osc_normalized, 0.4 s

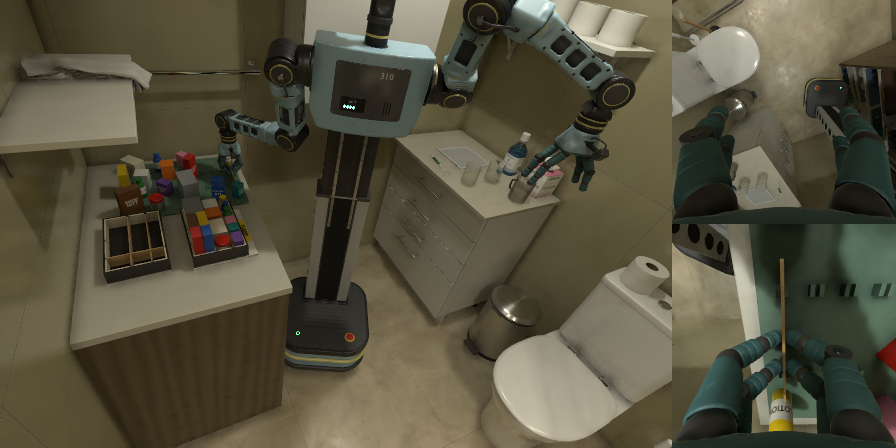R -193 -467 41, 0 0 -100, 42 -91 0, 2, tips 19 -9 131, 19 9 131, -19 9 131, -19 -9 131. L 325 466 459, 0 0 -100, 0 -100 0, 112, tips 19 66 131, 19 -66 131, -19 -66 131, -19 66 131. Base. Camera 1070 -127 863, -77 8 -64, -1 99 13

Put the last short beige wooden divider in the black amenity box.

[0.027, 0.003, 0.117, 0.000, 0.000, 0.000, 1.00, 0.000, 0.026, -0.015, 0.000, -0.049, -0.027, 0.000, -0.048, -0.026, 0.000, 0.047, -0.027, 0.000, 0.000, 0.000, 0.000, 0.000, 0.000, -1.00, 0.000, 0.000, 0.000, 0.000, 0.000, 0.000, 0.000, 0.000, 0.000, 0.000, 0.000, 0.000, 0.000, 0.000, 0.000]
